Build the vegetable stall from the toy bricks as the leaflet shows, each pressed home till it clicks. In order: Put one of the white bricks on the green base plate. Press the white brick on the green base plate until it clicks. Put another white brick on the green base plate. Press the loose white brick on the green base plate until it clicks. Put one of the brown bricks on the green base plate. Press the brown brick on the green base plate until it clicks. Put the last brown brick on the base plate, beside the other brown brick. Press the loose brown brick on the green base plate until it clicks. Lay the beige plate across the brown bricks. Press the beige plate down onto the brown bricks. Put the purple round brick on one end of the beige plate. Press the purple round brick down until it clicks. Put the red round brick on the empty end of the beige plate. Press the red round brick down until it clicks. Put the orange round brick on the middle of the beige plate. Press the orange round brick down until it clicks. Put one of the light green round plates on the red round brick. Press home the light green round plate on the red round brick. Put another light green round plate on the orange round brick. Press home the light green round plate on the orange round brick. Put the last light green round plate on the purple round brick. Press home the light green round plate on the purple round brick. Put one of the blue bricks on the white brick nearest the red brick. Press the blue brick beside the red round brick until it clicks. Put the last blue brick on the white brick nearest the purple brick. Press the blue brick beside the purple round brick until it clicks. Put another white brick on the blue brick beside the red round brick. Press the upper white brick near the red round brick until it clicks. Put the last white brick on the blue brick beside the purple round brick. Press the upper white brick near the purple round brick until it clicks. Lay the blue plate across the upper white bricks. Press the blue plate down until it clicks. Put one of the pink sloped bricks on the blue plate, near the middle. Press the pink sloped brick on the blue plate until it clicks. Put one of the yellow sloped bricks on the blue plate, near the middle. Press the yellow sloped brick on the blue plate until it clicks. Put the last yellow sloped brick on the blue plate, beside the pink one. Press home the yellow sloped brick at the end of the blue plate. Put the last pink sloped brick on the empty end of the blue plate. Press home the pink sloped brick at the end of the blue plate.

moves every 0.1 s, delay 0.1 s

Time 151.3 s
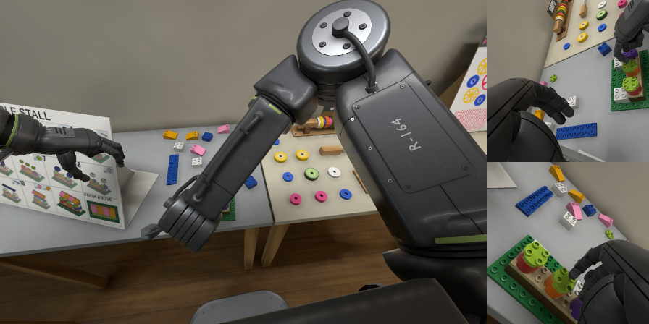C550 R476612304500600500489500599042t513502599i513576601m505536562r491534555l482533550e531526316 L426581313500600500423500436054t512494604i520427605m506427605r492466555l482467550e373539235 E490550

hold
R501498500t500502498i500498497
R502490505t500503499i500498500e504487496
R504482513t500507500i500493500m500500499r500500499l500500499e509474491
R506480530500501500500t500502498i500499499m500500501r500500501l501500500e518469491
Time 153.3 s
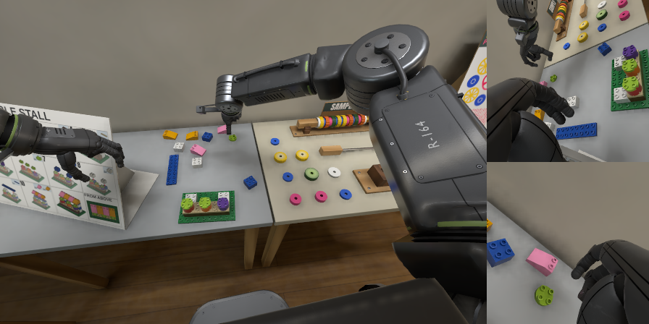C550 R489609384500600499495501600037t513505595i513574596m505536563r492534556l482533550e550540322 L426581313500600500423500436054t512494604i520427605m506427605r492466555l482467550e373539234 E490550

R506545519501501500500e491550505
R504538508
R502525502
hold
hold
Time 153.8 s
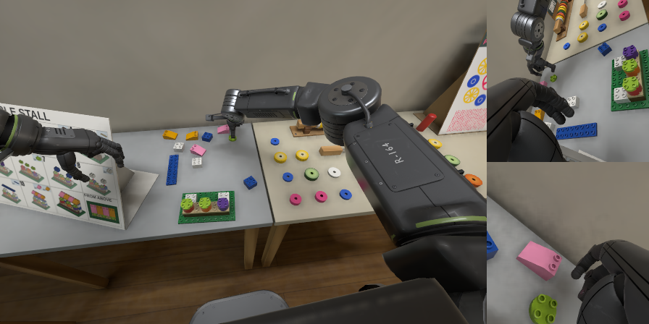C550 R491623391500600500496500600037t513505595i513574596m505536563r492534556l482533550e548553323 L426581313500600500423500436054t512494604i520427605m506427605r492466555l482467550e373540234 E490550

hold
hold
hold
R500507498t500502498i500497497
R500514498t500505496i500495496
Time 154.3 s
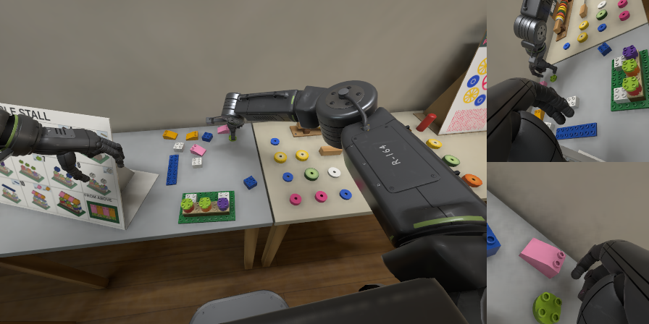C550 R491624391500600500496500600037t513505595i513574596m505536563r492534556l482533550e548554323 L426581313500600500423500436054t512494604i520427605m506427605r492466555l482467550e373539234 E490550

R500520498i500495496
R501522498t500505497i500496498
R501518498t500504499i500496499
R501512499t500505500i500495500
R501506499t500504500i500495500
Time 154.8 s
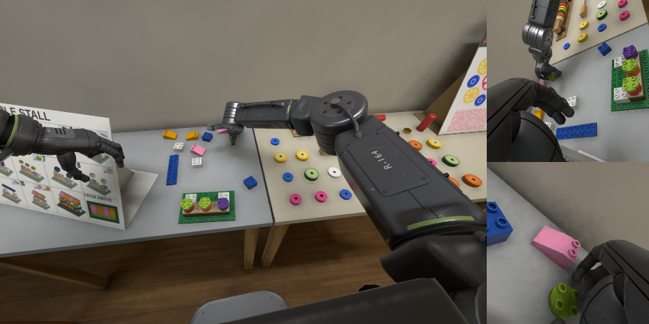C550 R490632391500600500496500600025t513513591i513565591m505536563r492534556l482533550e546559322 L426581313500600500423500436054t512494604i520427605m506427605r492466555l482467550e373539234 E490550

Rt501504500i501495500
Ri501495501
Ri501495501
Rt500502500i500496501
Rt500502500i500495500
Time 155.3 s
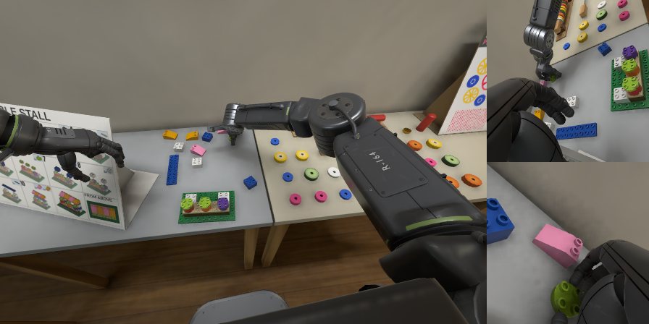C550 R490632391500600500496500600018t514517590i514559591m505536563r492534556l482533550e546559322 L426581313500600500423500436054t512494604i520427605m506427605r492466555l482467550e373539235 E490550

Rt500499500i500499500
Rt500503499i500496499m500500499r500500499l500500499
Rt500507498i501493497m500500497r500500497l501500498
Rt501510498i502491497
Rm500500497l501500498
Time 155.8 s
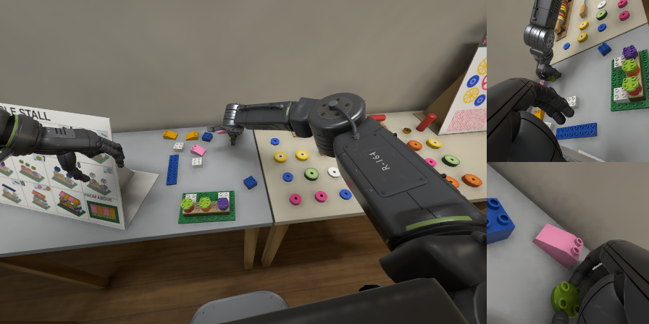C550 R490632391500600500496500600016t514518590i514558590m505536560r492534553l482533548e546559322 L426581313500600500423500436054t512494604i520427605m506427605r492466555l482467550e373539235 E490550

Rt501509498i502489497m500500497r500500498l500500498
R501499499r500500498
R501488499m500500497r500500498l500500498
R501475498
R501456493t501509497m500500497r500500498l500501498e511470502 Le500500501
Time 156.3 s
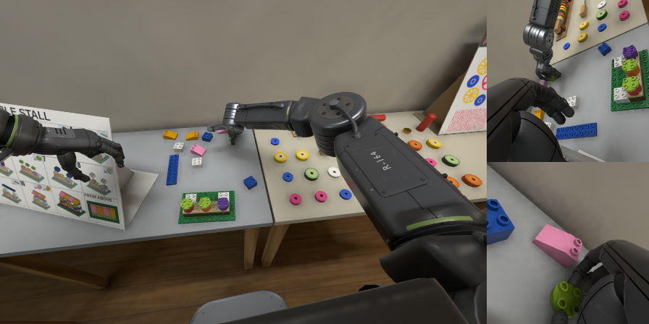C550 R490631391500600500496500600016t514519591i515558592m505536557r492534551l482533546e546559322 L426581313500600500423500436054t512494604i520427605m506427605r492466555l482467550e373539234 E490550

R500444485500501500500e515462501
R500441469500503500500e520455499
R499447451500505500500m500501498r499501498l500501498e524456496
R499462435500507500500e522462495
R498477424499508500500e516471495
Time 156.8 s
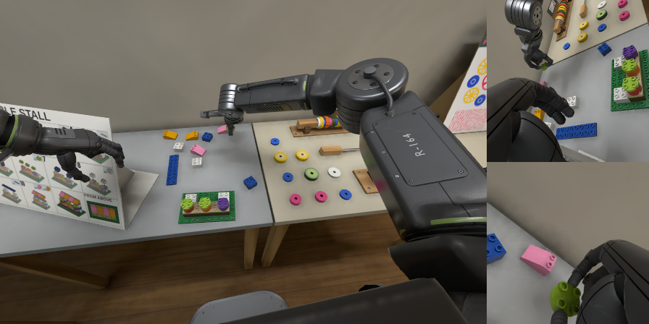C550 R490611381500600501499499600016t514519591i515558592m505537553r492534549l482534544e553545322 L426581313500600500423500436054t512494604i520427605m506427605r492466555l482467550e373540234 E490550

R498489418499508500500e507474495
R497495415499508500500r500501499e493464492
R498498414499508500500e481458489
R498499413499509499500e471455486
R499501413499509499500e465461485
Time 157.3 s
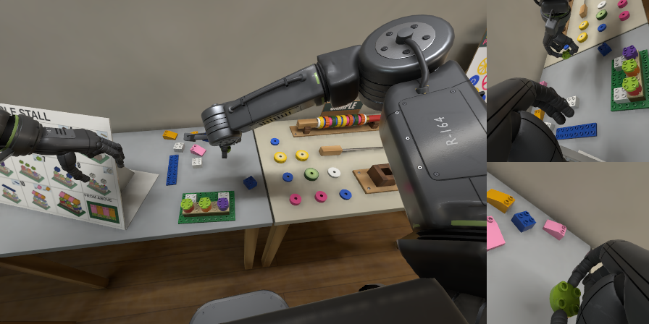C550 R488607346499600501511499599016t514519591i515558592m505537553r491535547l482535543e553527319 L426581313500600500423500436054t512494604i520427605m506427605r492466555l482467550e373540234 E490550

R500502415499509499500e458465483
R500507422499508499500e452470481
R501512432499507499500e453481483
R501519451499506499500e461496490
R501522470
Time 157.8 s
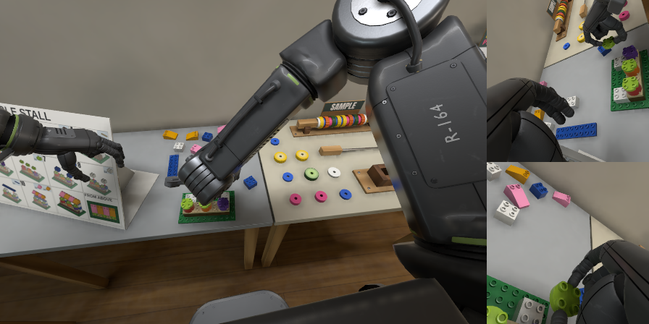C550 R487610318500600501521499598016t514519591i515558592m505537553r491535547l482535543e536517313 L426581313500600500423500436054t512494604i520427605m506427605r492466555l482467550e373540235 E490550

R501518485
hold
hold
hold
hold
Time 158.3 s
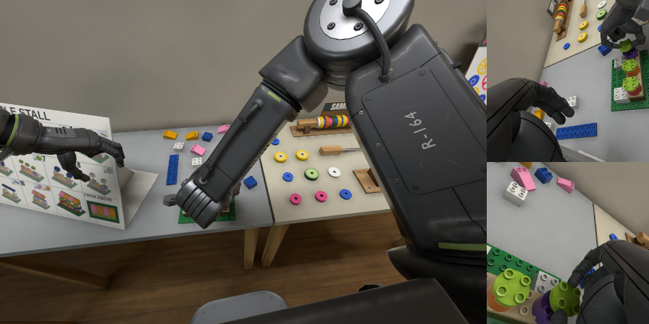C550 R487615314500600500523500597016t514519591i515558592m505537553r491535547l482535543e532520313 L426581313500600500423500436054t512494604i520427605m506427605r492466555l482467550e373539235 E490550

hold
R502505499500499500500
R503510499500498500500e501512506
R503510499e502513507
R502508500
R501505500
